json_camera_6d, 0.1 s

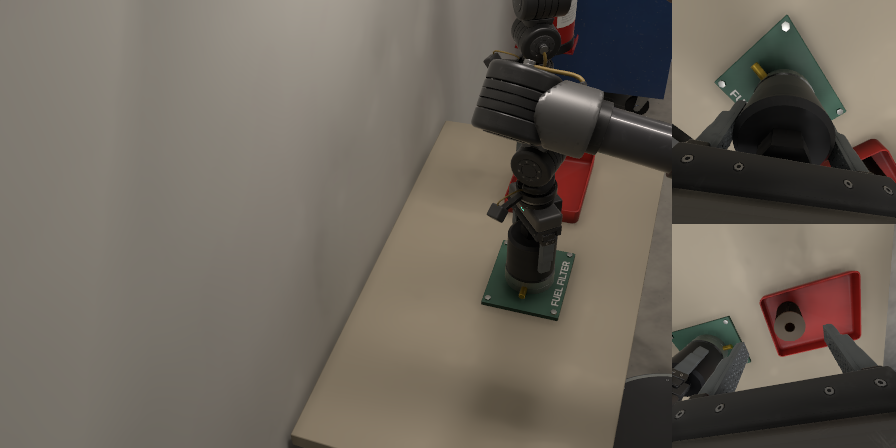R 373 -178 1627, 10 73 68, 41 -65 64, 90. L 354 44 1529, 10 73 67, -30 -62 72, 87. Camera 1187, -10 -73 -68
{"right": {"position": [0.373, -0.178, 1.627], "rotation": [-0.906, -0.215, 0.366, 0.412, -0.649, 0.639], "gripper": 0.090}, "left": {"position": [0.354, 0.044, 1.529], "rotation": [-0.949, 0.273, -0.160, -0.301, -0.624, 0.721], "gripper": 0.087}}

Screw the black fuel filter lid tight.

{"right": {"position": [0.373, -0.179, 1.627], "rotation": [-0.905, -0.216, 0.366, 0.414, -0.648, 0.640], "gripper": 0.090}, "left": {"position": [0.355, 0.043, 1.529], "rotation": [-0.949, 0.274, -0.159, -0.301, -0.624, 0.721], "gripper": 0.102}}
